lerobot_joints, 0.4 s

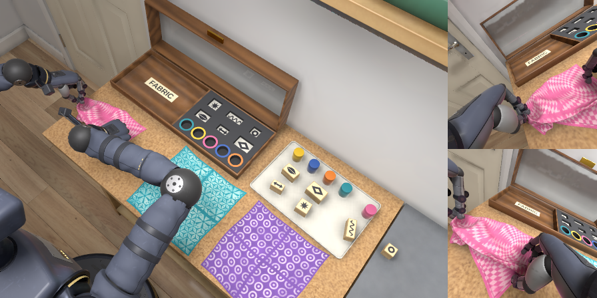R joints 107 3 -97 103 -111 80 -64, 471 132 23, -1 24 -97, 99 -13 -5, 31, tips 15 15 124, 15 78 125, 7 44 74, -10 40 66, -22 39 59. L joints 100 76 -86 115 83 -66 39, 511 307 53, -1 -15 -99, -100 10 0, 0, tips 13 -44 122, 23 -49 125, 6 -56 122, -10 -44 56, -22 -42 51. Torso joints 461. Base. Camera 123 -504 1081, 43 27 -86, 57 -82 2
{"right_j1.pos": 107.2, "right_j2.pos": 3.2, "right_j3.pos": -96.7, "right_j4.pos": 102.5, "right_j5.pos": -111.4, "right_j6.pos": 80.2, "right_j7.pos": -64.3, "right_grip.pos": 32, "right_thumb_x.pos": 14.7, "right_thumb_y.pos": 15.3, "right_thumb_z.pos": 124.1, "right_index_x.pos": 15.1, "right_index_y.pos": 78.5, "right_index_z.pos": 125.4, "right_middle_x.pos": 6.5, "right_middle_y.pos": 43.8, "right_middle_z.pos": 74.4, "right_ring_x.pos": -10.1, "right_ring_y.pos": 40.2, "right_ring_z.pos": 66.0, "right_little_x.pos": -21.7, "right_little_y.pos": 38.9, "right_little_z.pos": 59.3, "left_j1.pos": 99.7, "left_j2.pos": 76.4, "left_j3.pos": -85.6, "left_j4.pos": 115.4, "left_j5.pos": 82.9, "left_j6.pos": -66.4, "left_j7.pos": 39.1, "left_grip.pos": 0, "left_thumb_x.pos": 12.6, "left_thumb_y.pos": -43.7, "left_thumb_z.pos": 121.8, "left_index_x.pos": 23.1, "left_index_y.pos": -49.4, "left_index_z.pos": 125.4, "left_middle_x.pos": 5.6, "left_middle_y.pos": -55.7, "left_middle_z.pos": 122.4, "left_ring_x.pos": -10.3, "left_ring_y.pos": -43.5, "left_ring_z.pos": 55.6, "left_little_x.pos": -22.0, "left_little_y.pos": -42.2, "left_little_z.pos": 50.5, "t1.pos": 460.8, "forward.pos": 0.0, "left.pos": 0.0, "turn_left.pos": 0.0}

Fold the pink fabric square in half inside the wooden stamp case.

{"right_j1.pos": 106.7, "right_j2.pos": 2.8, "right_j3.pos": -97.2, "right_j4.pos": 102.5, "right_j5.pos": -112.1, "right_j6.pos": 79.9, "right_j7.pos": -63.7, "right_grip.pos": 32, "right_thumb_x.pos": 15.0, "right_thumb_y.pos": 15.7, "right_thumb_z.pos": 123.9, "right_index_x.pos": 14.9, "right_index_y.pos": 77.8, "right_index_z.pos": 125.0, "right_middle_x.pos": 6.6, "right_middle_y.pos": 43.8, "right_middle_z.pos": 74.5, "right_ring_x.pos": -10.1, "right_ring_y.pos": 40.3, "right_ring_z.pos": 65.7, "right_little_x.pos": -21.4, "right_little_y.pos": 38.9, "right_little_z.pos": 59.4, "left_j1.pos": 99.7, "left_j2.pos": 76.4, "left_j3.pos": -85.6, "left_j4.pos": 115.4, "left_j5.pos": 82.9, "left_j6.pos": -66.4, "left_j7.pos": 39.1, "left_grip.pos": 0, "left_thumb_x.pos": 17.1, "left_thumb_y.pos": -56.4, "left_thumb_z.pos": 116.6, "left_index_x.pos": 19.8, "left_index_y.pos": -37.0, "left_index_z.pos": 120.0, "left_middle_x.pos": 5.6, "left_middle_y.pos": -54.1, "left_middle_z.pos": 121.7, "left_ring_x.pos": -10.4, "left_ring_y.pos": -43.5, "left_ring_z.pos": 55.5, "left_little_x.pos": -22.3, "left_little_y.pos": -42.1, "left_little_z.pos": 50.9, "t1.pos": 460.8, "forward.pos": 0.0, "left.pos": 0.0, "turn_left.pos": 0.0}
